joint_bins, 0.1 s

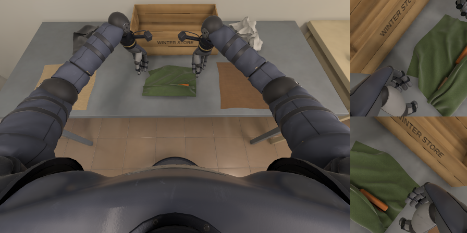R joints 58 19 -56 73 51 -91 37, 584 -103 67, -47 0 -88, 88 8 -47, 35, tips 15 22 124, 21 72 125, 4 72 125, -13 73 121, -28 74 109. L joints 57 24 -52 69 55 -89 16, 598 168 67, -46 7 -88, -84 29 47, 33, tips 15 -23 124, 22 -71 125, 4 -71 125, -13 -71 121, -28 -74 109. Torso joints 709. Base. Head 0 66. Camera 110 0 597, 41 0 -91, 0 -100 0

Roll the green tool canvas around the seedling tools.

126 131 127 136 119 135 133 113 128 128 128 128 129 128 128 129 128 128 128 128 128 128 128 125 132 129 137 122 136 133 106 128 130 128 127 127 128 128 126 128 128 127 128 128 126 128 128 128 128 128 128 128
